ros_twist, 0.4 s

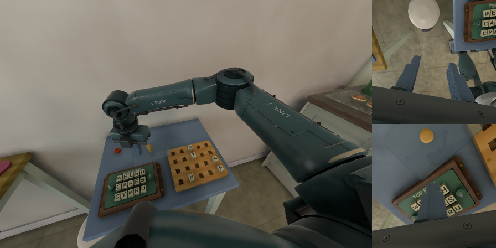R 436 65 108, 0 0 -100, -38 -93 0, 0. L 341 335 283, 0 1 -100, -32 -95 -1, 44. Base. Camera 110 -24 494, 72 -22 -65, -29 -96 0

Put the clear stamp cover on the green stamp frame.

right_twist: {linear: {x: 0.032, y: -0.014, z: -0.005}, angular: {x: -0.05, y: -0.01, z: 0.03}}
right_gripper: {position: 0.040}
left_twist: {linear: {x: 0.000, y: 0.000, z: 0.000}, angular: {x: 0.00, y: 0.00, z: 0.00}}
left_gripper: {position: 0.044}
cmd_vel: {linear: {x: 0.000, y: 0.000}, angular: {z: 0.000}}
